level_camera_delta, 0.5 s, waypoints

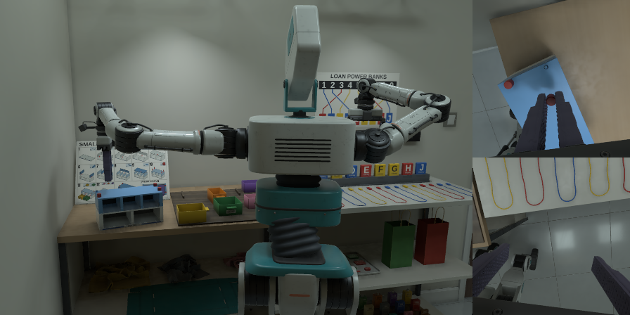R 528 278 1675, 0 100 0, 100 0 -6, 128. L -490 375 1533, 1 100 0, -15 0 99, 14. Base. Camera 1416, 0 19 98, 100 -1 0

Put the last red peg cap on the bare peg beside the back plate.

R500500500 L457525490500488502486 B500500500
